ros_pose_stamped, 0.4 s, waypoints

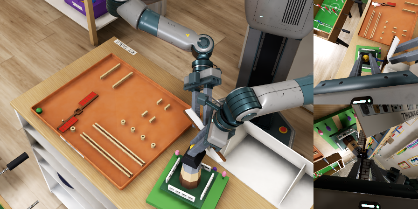R 673 -131 1078, 86 30 -41, 10 69 71, 36. L 769 -123 1077, 5 -40 -91, -99 -13 0, 25. Base. Camera 1408 9 2042, -60 -24 -77, -38 93 1
right_pose: {position: {x: 0.6726, y: -0.1310, z: 1.0784}, orientation: {x: 0.234, y: 0.808, z: 0.313, w: 0.441}}
right_gripper: {position: 0.0358}
left_pose: {position: {x: 0.7689, y: -0.1234, z: 1.0774}, orientation: {x: 0.735, y: -0.646, z: 0.155, w: 0.138}}
left_gripper: {position: 0.0255}
base: {forward: 0.0000, left: 0.0000, turn_left: 0.000}

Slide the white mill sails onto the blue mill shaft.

right_pose: {position: {x: 0.6816, y: -0.1324, z: 1.0777}, orientation: {x: 0.234, y: 0.808, z: 0.313, w: 0.441}}
right_gripper: {position: 0.0260}
left_pose: {position: {x: 0.7680, y: -0.1241, z: 1.0771}, orientation: {x: 0.734, y: -0.646, z: 0.155, w: 0.140}}
left_gripper: {position: 0.0144}
base: {forward: 0.0001, left: 0.0001, turn_left: 0.000}
